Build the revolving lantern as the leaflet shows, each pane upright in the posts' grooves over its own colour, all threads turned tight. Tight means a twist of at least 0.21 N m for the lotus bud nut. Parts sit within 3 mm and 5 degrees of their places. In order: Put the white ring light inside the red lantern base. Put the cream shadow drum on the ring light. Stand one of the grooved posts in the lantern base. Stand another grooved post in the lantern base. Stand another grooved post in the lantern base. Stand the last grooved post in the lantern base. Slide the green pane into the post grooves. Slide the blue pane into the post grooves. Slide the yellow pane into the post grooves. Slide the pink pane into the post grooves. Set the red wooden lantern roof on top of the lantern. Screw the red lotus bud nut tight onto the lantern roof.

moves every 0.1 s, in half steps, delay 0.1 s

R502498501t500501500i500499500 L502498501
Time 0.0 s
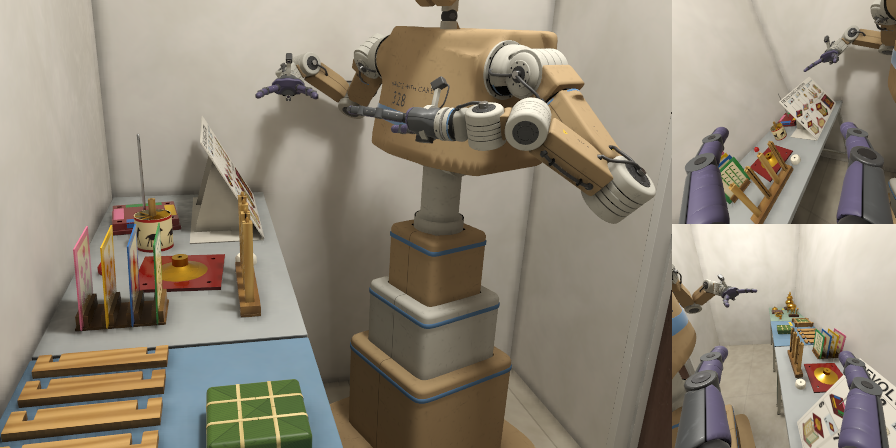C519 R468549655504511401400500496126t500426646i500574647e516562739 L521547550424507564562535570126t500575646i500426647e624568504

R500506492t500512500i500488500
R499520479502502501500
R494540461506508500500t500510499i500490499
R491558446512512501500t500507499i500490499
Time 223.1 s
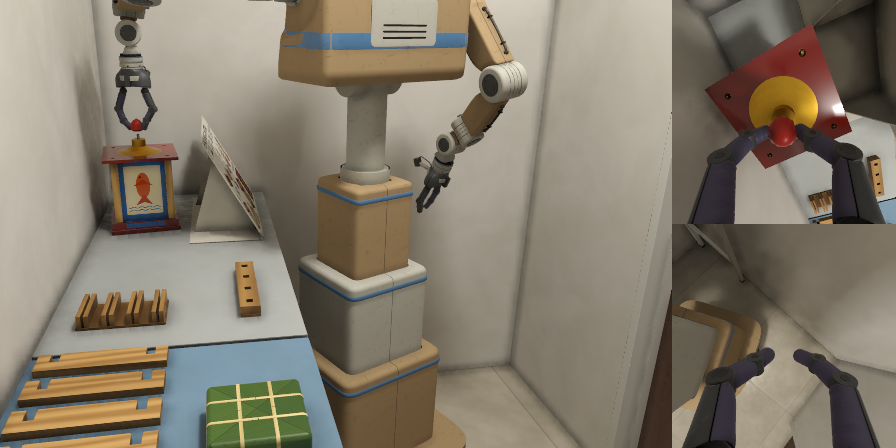C519 R570637699477591534564488576021t500481646i500519647e605536636 L368570656501600500599499489024t500519646i500479646e392483613

L503498499500500500500
hold
hold
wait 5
L505502499501500503500
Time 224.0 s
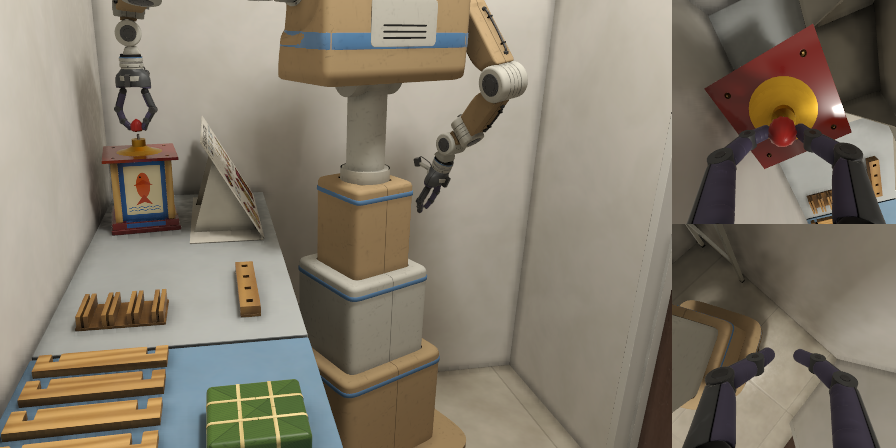C519 R570637699477591534564488576021t500481646i500519647e605536636 L368570656501600500599499490024t500519646i500479646e392483613

L505506499501500505500
L504510498
L504512498
L503512499502500501500
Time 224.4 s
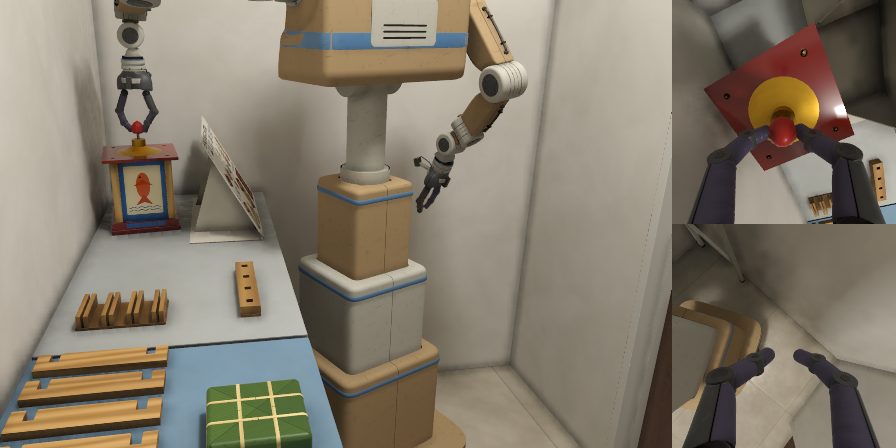C519 R570637699477591534564488576021t500481646i500519647e605536636 L368572656498600500599502490024t500519646i500479646e391484611

L503510499
L503506499
hold
hold
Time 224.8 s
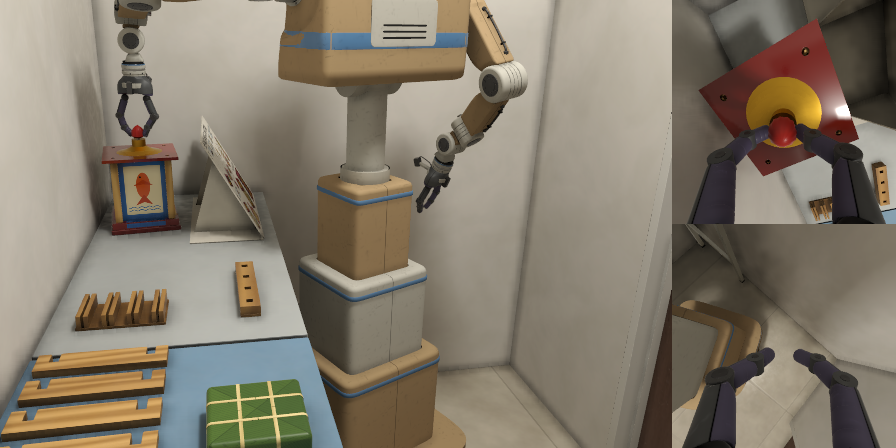C519 R570637699477591534564488576021t500481646i500519647e605536636 L368574656498600501599502490024t500519646i500478646e392485611

L503498499499544502500t500481491i500529487
L503498499499586502500t500480491i500531486e500482504
L503498499497606501500t500480491
L503498499497608501500
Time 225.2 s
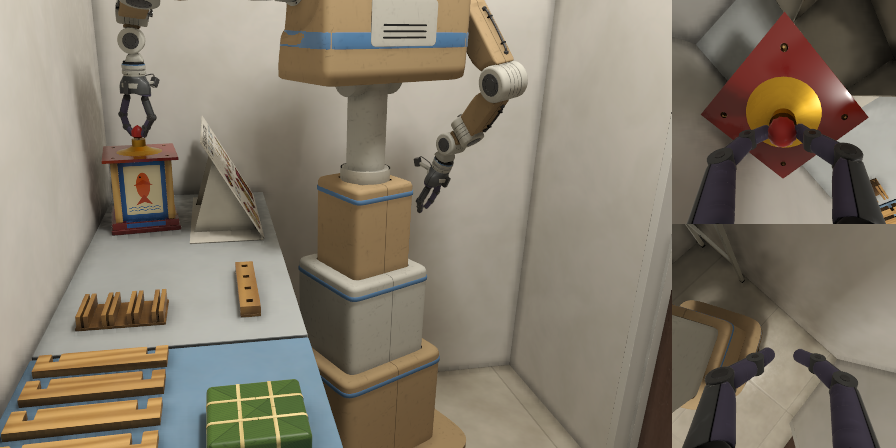C519 R570637699477591534564488576021t500481646i500519647e605536636 L368574656498600501587502452023t500518645i500478646e391484611

L503498499499606502500
L504498500499606502500
L504498500499608502500
L503498502497606501500e502484513
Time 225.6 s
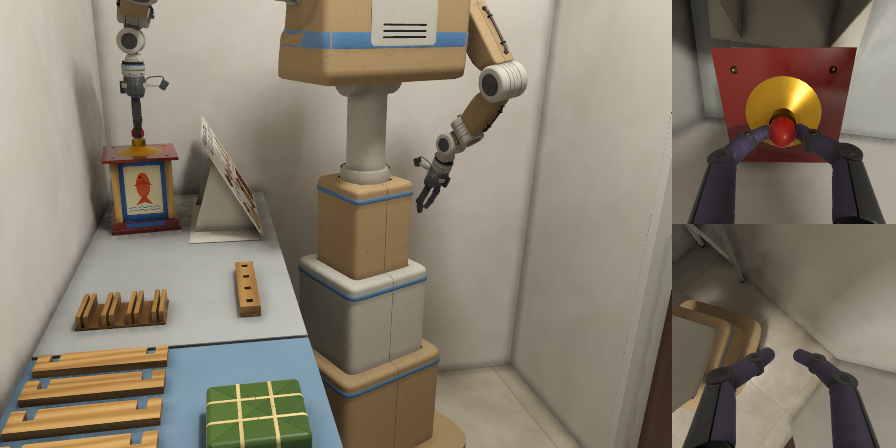C519 R570637699477591534564488576021t500481646i500519647e605535636 L368575656498600501528502404023t500518645i500479646e392480612

L506498501497608501500
L506498501499606502500e502496501
L506498501499608502500
L507498499497608501500e500502504
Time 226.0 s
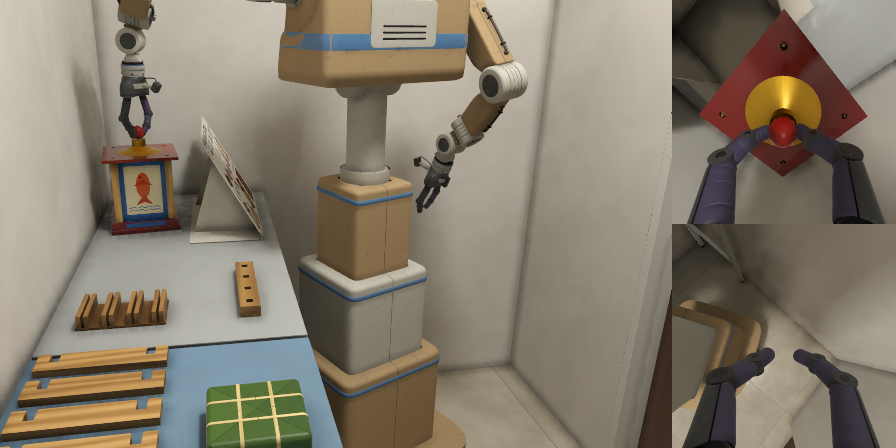C519 R570637699477591534564488576021t500481646i500519647e605536636 L367575656498600501452500412023t500519645i500479646e392478613

L507498499497606501500
L507500499497606501500e500506504
L507498499497608501500
L507498499497608501500e501504505
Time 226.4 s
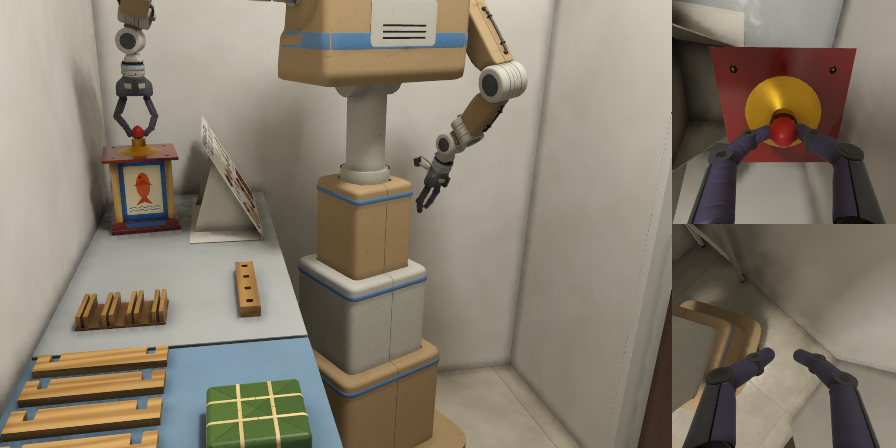C519 R570637699477591534564488576021t500481646i500519647e605536636 L367575656498600501404499472023t500520646i500480646e392478613

L507498499499608502500
L508498498499608502500e498504496
L506498497499606502500
L505498499497606501500e500508504
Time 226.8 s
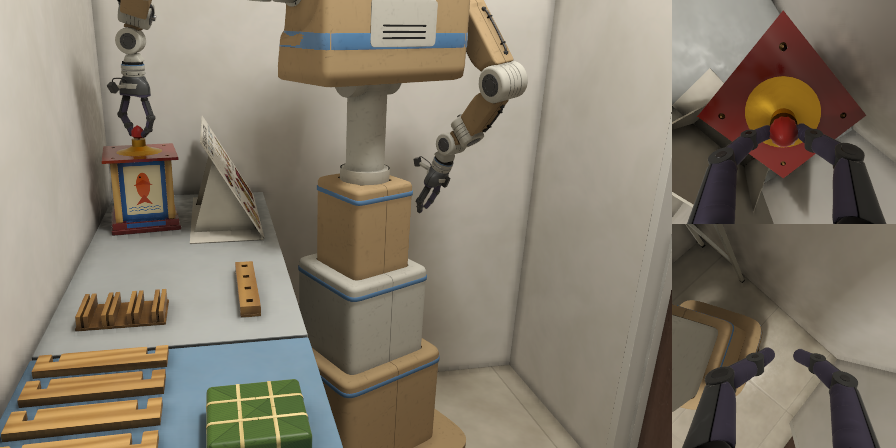C519 R570637699477591534564488576021t500481646i500519647e605536636 L367575656498600502413498548023t500520646i500480646e392477613

L505500499496606502500
L505500499499604502500e499500502
L505498499499608502500e501504498
L505498499497606501500
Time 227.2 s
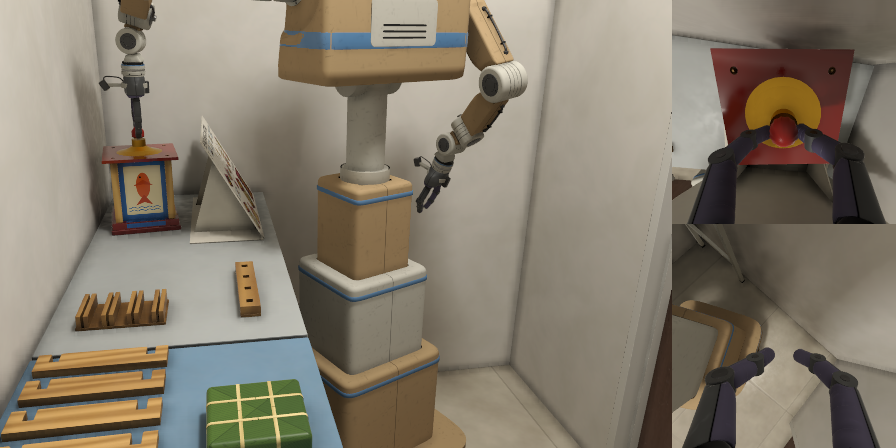C519 R570637699477591534564488576021t500481646i500519647e605536636 L368575656498600502472498596023t500520646i500480646e392477613

L505498499497606501500e500504504
L505498499499606502500t500477490i500528487
L506498497499608502500e499502497
L506498497497600501500
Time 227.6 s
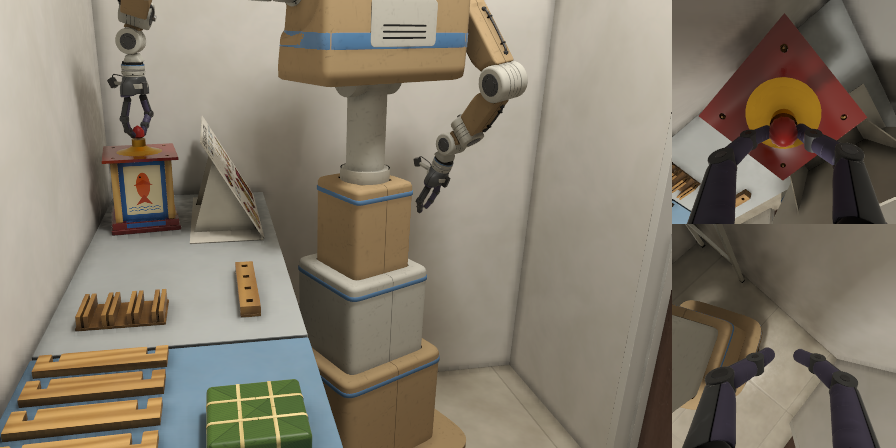C519 R570637699477591534564488576021t500481646i500519647e605536636 L368575656498600502548500588023t500519646i500480646e392477613

L504500498497564501500
L504498498499526502500
hold
hold
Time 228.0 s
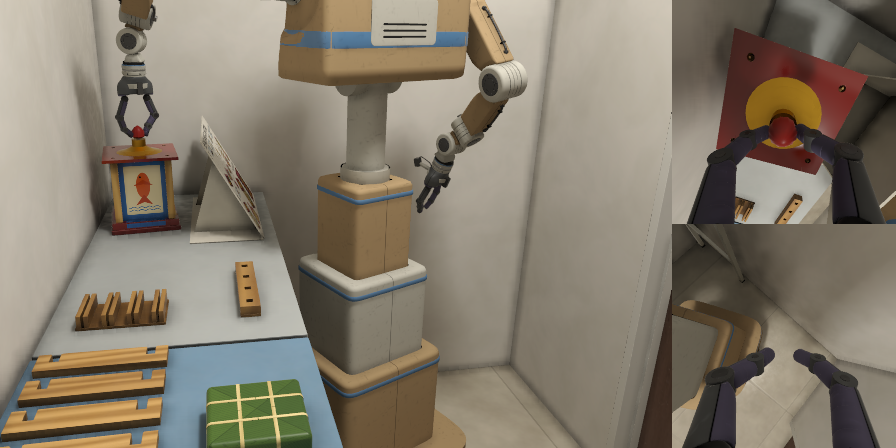C519 R570637699477591534564488576021t500481646i500519647e605535636 L368575656498600501578501563023t500519645i500479646e392477614

Lt500484494i500523491
L502496497500490500500t500494498i500508498
L502496497501454498500t500501500i500499500
L502496497501416498500t500503500i500497500
L502496497501396498500t500505500i500496500
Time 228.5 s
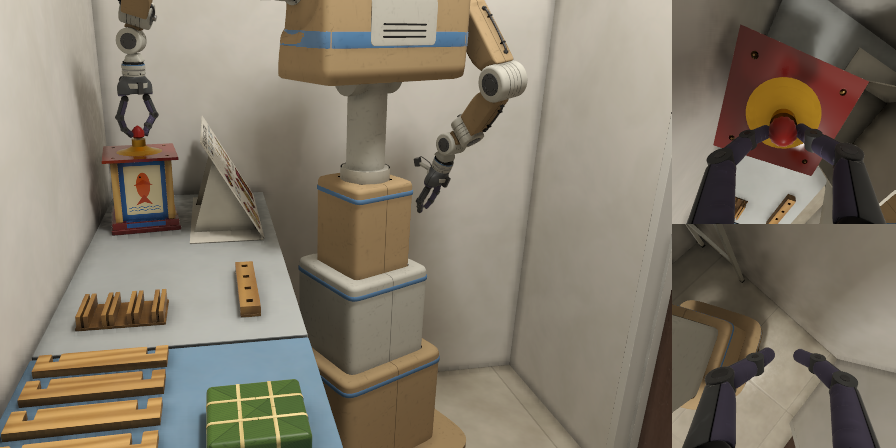C519 R570637699477591534564488576021t500481646i500519647e605535636 L368575656498600501568500573026t500520646i500478646e392477613

L503498499503394499500t500506500i500495500
L503498499502392501500t500506500i500497500
L503496499501394498500t500503500
L503496499501396498500
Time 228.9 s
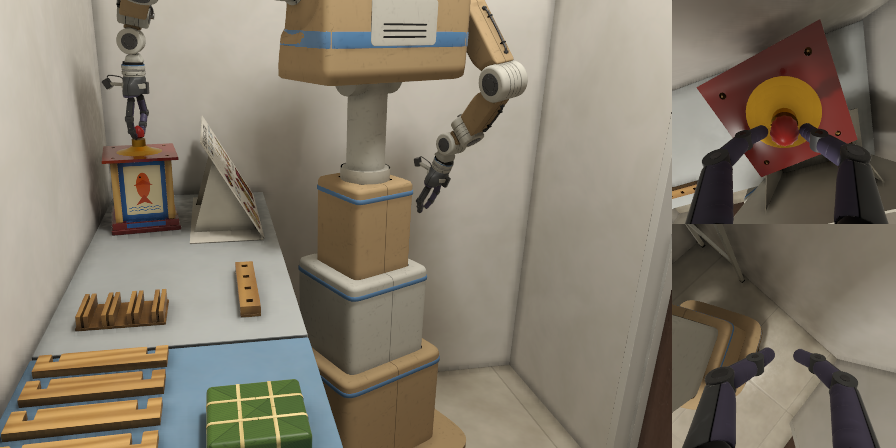C519 R570637699477591534564488576021t500481646i500519647e605535636 L368575656498600501497499600037t500527646i500473646e392481612

L503496499503392499500t500499500
L503498499503394499500
L503496499501392498500e502506504
L503496499501392498500
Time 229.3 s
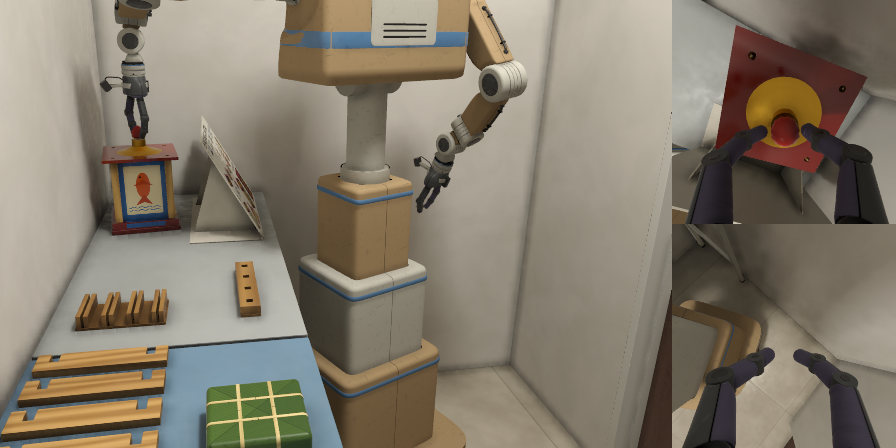C519 R570637699477591534564488576021t500481646i500519647e605535636 L368575656498600501428498570038t500528646i500473646e391484611

L503496499503394499500e498500503
L503498499503392499500
L503496499501394498500e501498505
L504498498501392498500
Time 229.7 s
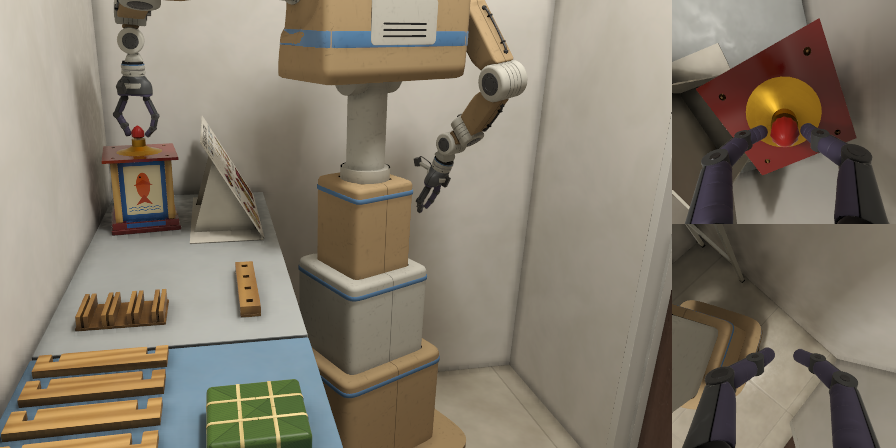C519 R570637699477591534564488576021t500481646i500519647e605535636 L368574656498600502400498499038t500528646i500473646e392485611

L503496499501394498500e502494504
L503496499503392499500
L503496499503396499500e498500503
L504498498501392498500
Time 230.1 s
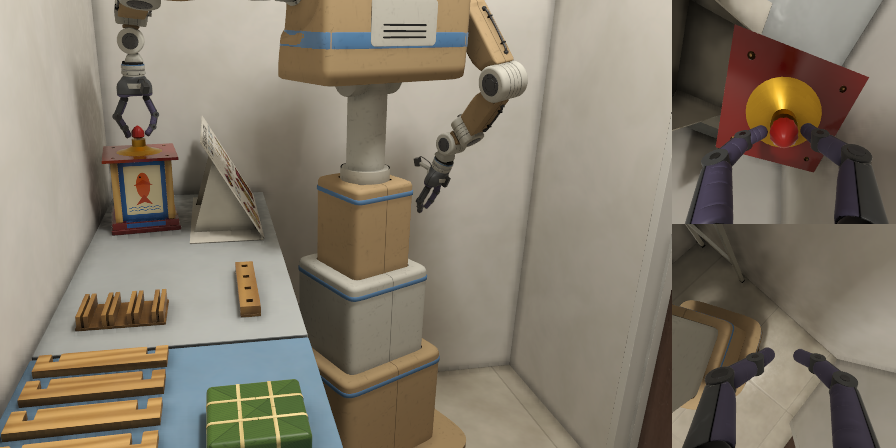C519 R570637699477591534564488576021t500481646i500519647e605535636 L368575656498600501430500428038t500528646i500473646e391485611

L503496499501394498500e501498505
L503498499503394499500
L503496499503394499500e499496502
L502496497501394498500
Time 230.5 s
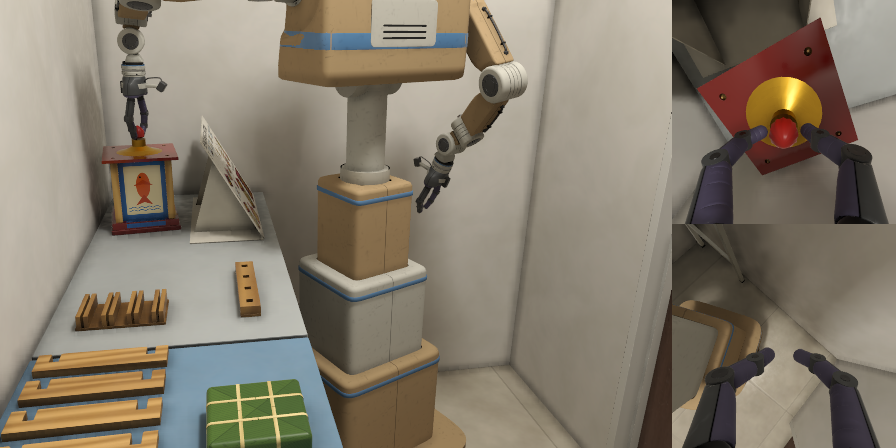C519 R570637699477591534564488576021t500481646i500519647e605536636 L368575656498600501502501400038t500528646i500473646e391485611

L503496499501394498500e501500505
L503498499503392499500e498500503
L503496499503394499500
L504496498503394499500
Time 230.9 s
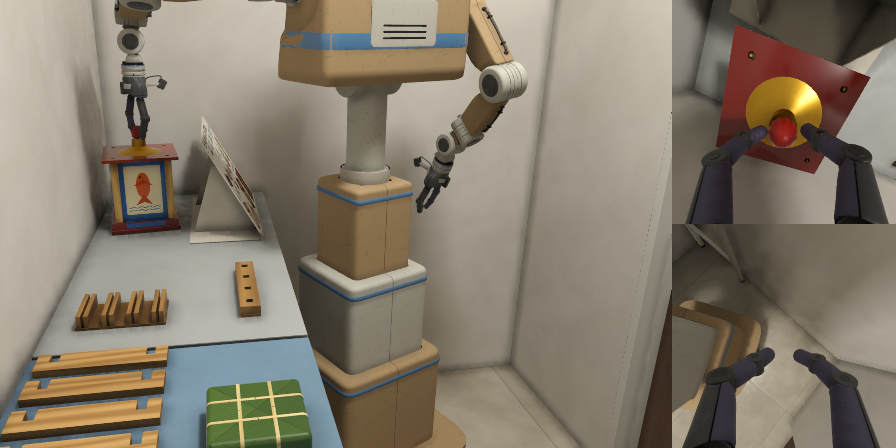C519 R570637699477591534564488576021t500481646i500519647e605536636 L368575656498600501572502430038t500528646i500473646e392485611

L504498498501400498500e501508503
L503496499500438500500
L502496501500476500500
hold
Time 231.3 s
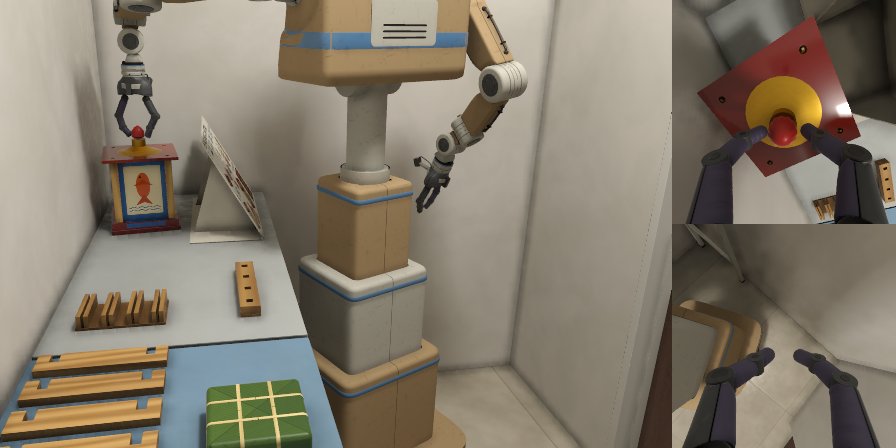C519 R570637699477591534564488576021t500481646i500519647e605536636 L368575656498600501599502489038t500528646i500473646e392486611

hold
Lt500495500i500504500
hold
Lt500495500i500504500
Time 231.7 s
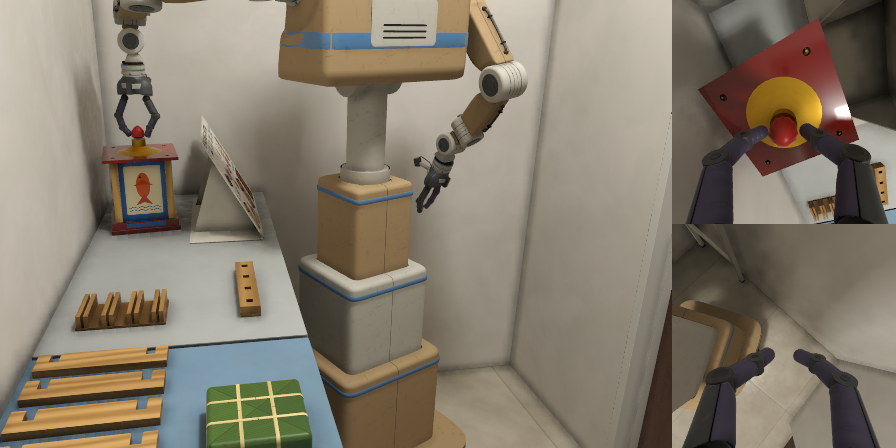C519 R570637699477591534564488576021t500481646i500519647e605536636 L368575656498600501600502490034t500525646i500475646e392486611

Lt500495500i500504500
Lt500495500i500504500
Lt500499500i500501500
Lt500492497i500512496
Lt500484493i500524490
L504496498500506500500t500479491i500531486
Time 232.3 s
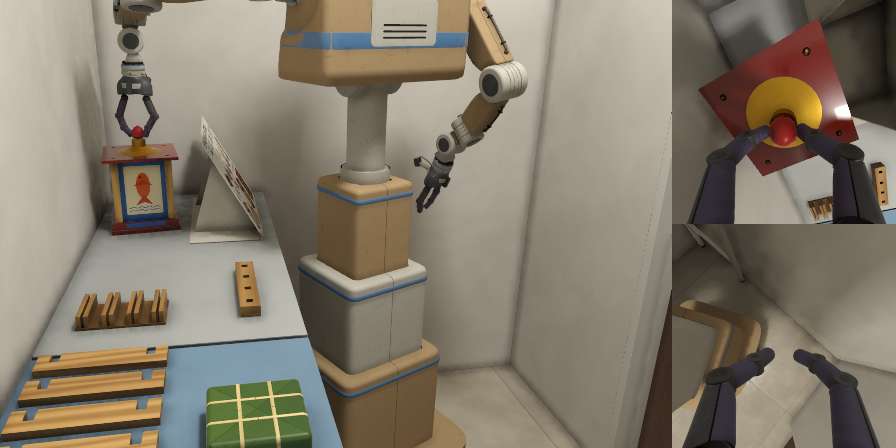C519 R570637699477591534564488576021t500481646i500519647e605536636 L368575656498600501600502490025t500520646i500478646e392486611

L504496498499544502500
L503496499499584502500t500479491
L503496499499602502500
L503496499499604502500
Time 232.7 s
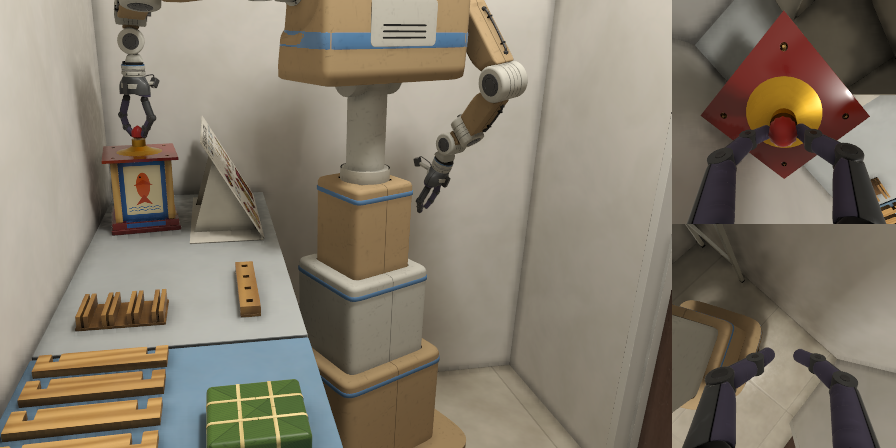C519 R570637699477591534564488576021t500481646i500519647e605536636 L368575656498600501588502452024t500519646i500479646e392485611

L503496499499608502500
L504496500497608501500e501480510
L504496500497606501500
L504496500499608502500
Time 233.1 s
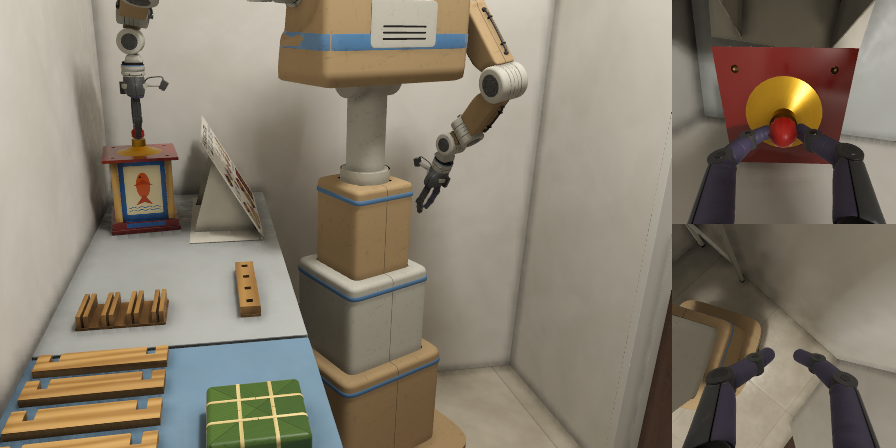C519 R570637699477591534564488576021t500481646i500519647e605536636 L367575656498600501528501404023t500519646i500479646e392482612

L504496500499608502500
L505496499499608502500
L505496499497608501500
L505496499496606502500
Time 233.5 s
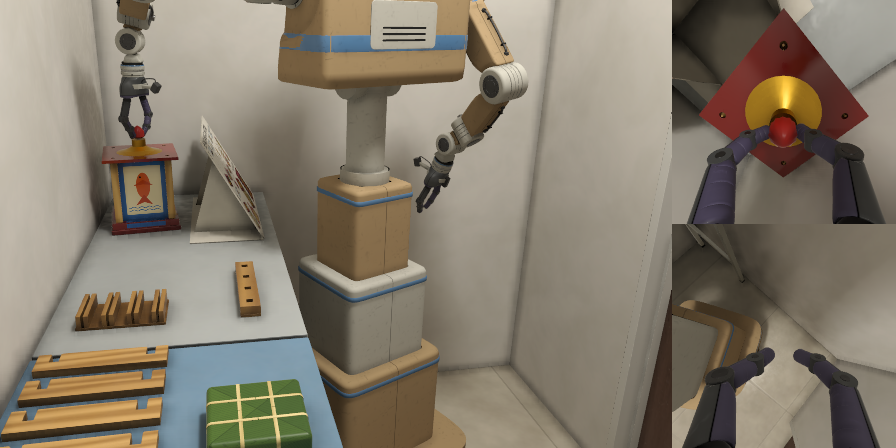C519 R570637699477591534564488576021t500481646i500519647e605536635 L367575656498600502452501412024t500519646i500479646e392479612

L505496499498608503500e501498503
L505496499499606502500
L505496499497606501500e501502505
L506496497496606502500
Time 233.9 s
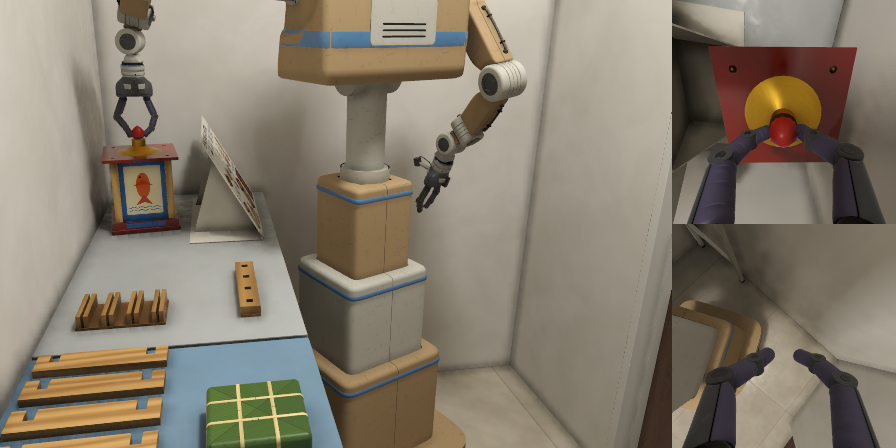C519 R570637699477591534564488576021t500481646i500519647e605535636 L367575656498600502404499471023t500520646i500480646e392478613

L506496497496608502500e501506503
L506496497497608501500
L505496496497608501500e501502503
L504496498499606502500e500504500
